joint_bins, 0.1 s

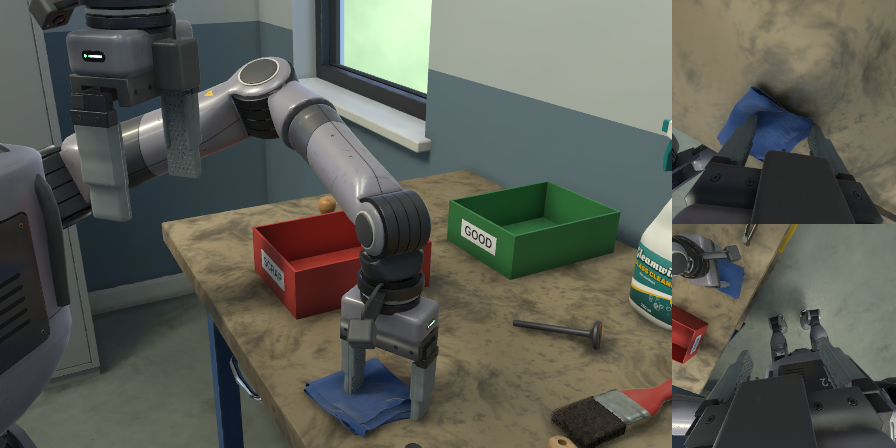R joints 151 -9 -112 60 -24 99 -118, 336 56 305, 0 0 -100, 0 -100 0, 94. L joints 115 33 -124 87 113 -74 120, 498 222 15, -1 2 -100, 97 -24 -1, 74. Torso joints 317. Camera 644 -379 485, -30 87 -39, 95 32 0

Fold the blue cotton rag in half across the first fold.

128 128 128 128 128 128 128 255 128 129 128 129 128 128 129 211 128
